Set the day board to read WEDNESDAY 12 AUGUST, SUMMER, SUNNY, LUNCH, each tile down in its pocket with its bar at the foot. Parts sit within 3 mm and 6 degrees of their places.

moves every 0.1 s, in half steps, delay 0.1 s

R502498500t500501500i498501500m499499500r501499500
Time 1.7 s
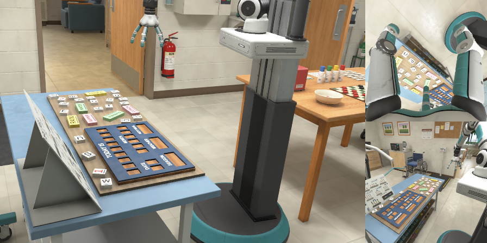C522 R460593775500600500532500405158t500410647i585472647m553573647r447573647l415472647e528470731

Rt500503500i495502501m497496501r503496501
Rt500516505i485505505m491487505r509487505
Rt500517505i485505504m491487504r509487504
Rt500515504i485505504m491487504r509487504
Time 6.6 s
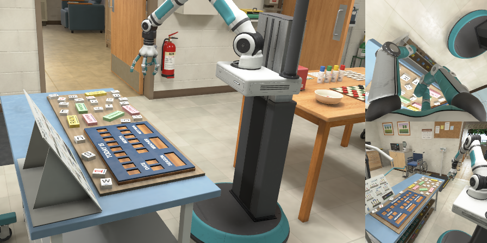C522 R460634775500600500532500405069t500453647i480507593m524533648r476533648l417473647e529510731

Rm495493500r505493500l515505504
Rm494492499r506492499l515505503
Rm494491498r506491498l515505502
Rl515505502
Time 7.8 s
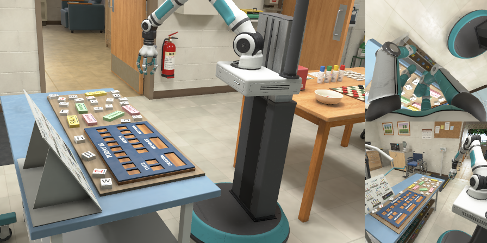C522 R460634775500600500532500405051t500453647i480507593m516521647r484521647l472491650e528510730

Rl514504495 B529516500
Rl513504494 B538521501
Rl513504493 B544526501
R500500498l512504493 B547528501
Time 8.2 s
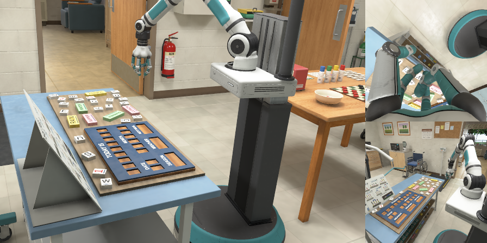C522 R450634764500600500532500405051t500453647i480507593m516521647r484521647l487496644e520510721

Rl512504492 B546527501
Rl511504491 B542524501
Rl511504491 B535520500
Rl510503490 B525514500
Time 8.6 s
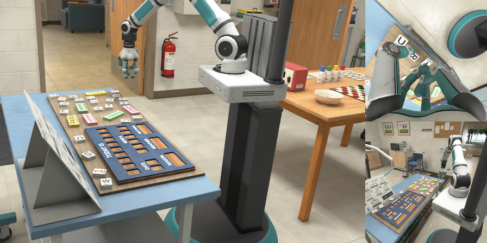C522 R434634745500600500532500405050t500453647i480507593m516521647r484521647l503501633e503510701

Rl510503490 B513508500
Rl508503491
hold
Rl503501497
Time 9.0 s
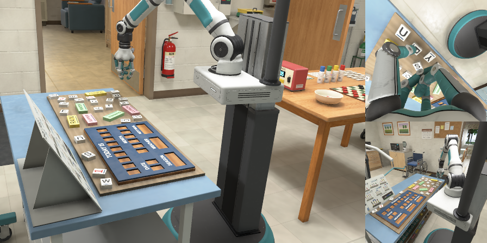C522 R432634743500600500532500405050t500453647i480507593m516521647r484521647l512504623e501510698

hold
hold
hold
hold
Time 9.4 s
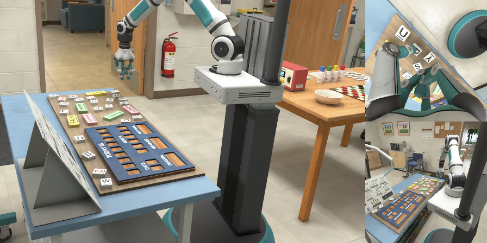C522 R432634742500600500532500405050t500453647i480507593m516521647r484521647l513504622e500510698

hold
R494502500500498500500
R478510501500494500500
R446524505500488500500
R416536507500482500500
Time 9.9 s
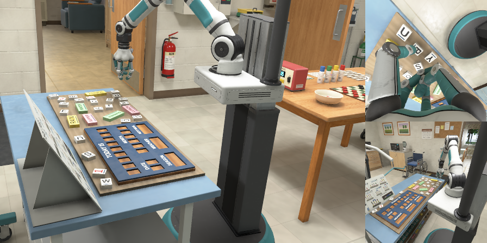C522 R428636743500600500535500406050t500453647i480507593m516521647r484521647l513504622e496515700

R398546508500478502500
R394550510500476502500
R406548509500478502500
R420546506500482502500
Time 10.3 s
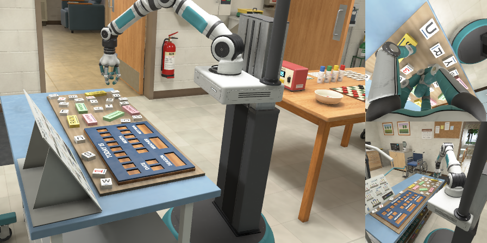C522 R409645745501600500548499412050t500453647i480507593m516521647r484521647l513504622e485530702

R442542503502486502500
R460538502502490502500
R480524503
R492512500500498502500
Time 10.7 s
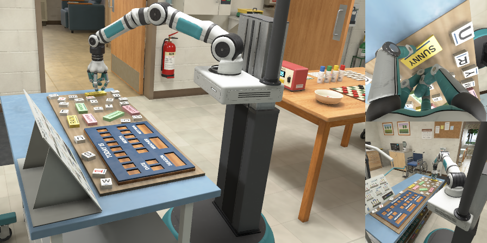C522 R395654746501600500557500418050t500453647i480507593m516521647r484521647l513504622e477548703

R498502500
hold
hold
hold
